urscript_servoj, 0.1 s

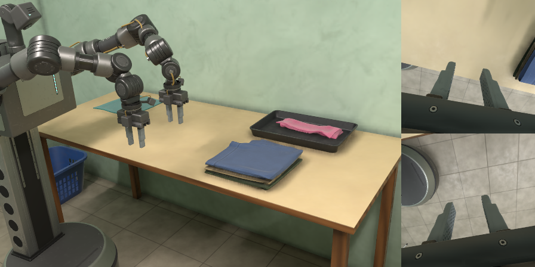R joints 117 -7 -129 70 -58 40 -96, 599 -31 169, 0 0 -100, 100 -9 0, 42. L joints 114 16 -122 75 -72 29 51, 618 209 169, 0 0 -100, 100 -10 0, 40. Torso joints 642. Base. Camera 1494 -1158 797, -45 80 -39, 88 47 -6
servoj([2.0506, -0.1168, -2.2600, 1.2156, -1.0094, 0.6991, -1.6819]) # right
rq_move(158) # right
servoj([1.9917, 0.2805, -2.1253, 1.3087, -1.2623, 0.4983, 0.8955]) # left
rq_move(163) # left
set_torso([0.642])
set_base([0.000, 0.000, 0.0000])

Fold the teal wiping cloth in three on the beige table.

servoj([2.0510, -0.1200, -2.2597, 1.2139, -1.0103, 0.6997, -1.6807]) # right
servoj([1.9916, 0.2832, -2.1249, 1.3111, -1.2615, 0.4972, 0.8954]) # left
set_base([0.004, 0.000, 0.0827])
